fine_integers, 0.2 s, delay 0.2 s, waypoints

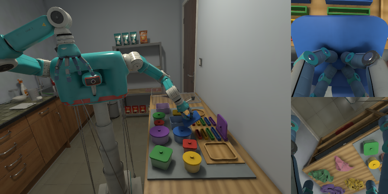R 355 0 1386, 0 0 -100, 0 100 0, 126, tips 0 -73 123, 72 0 123, 0 72 123, -72 0 123. L 172 600 997, 10 51 -86, 80 48 37, 12, tips 0 12 121, 13 0 122, 0 -14 123, -13 0 122. Base. Camera 1001 215 1485, -93 11 -34, 15 99 -9
35467,-29,138598,1,-31405,10,12610,0,-7259,12320,7237,0,12328,0,7240,12327,-7238,0,12328,17238,59976,99681,-13274,-25639,-7687,1234,0,1187,12137,1319,0,12176,0,-1387,12265,-1276,0,12197,0,0,0

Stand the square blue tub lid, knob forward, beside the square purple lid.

35514,-35,138529,0,-31408,10,12610,0,-7253,12323,7235,0,12329,0,7235,12329,-7235,0,12329,20946,64477,98681,-12504,-23611,-11345,0,0,-1293,10219,-2122,0,9233,0,2332,9016,2181,0,9242,-60,0,0
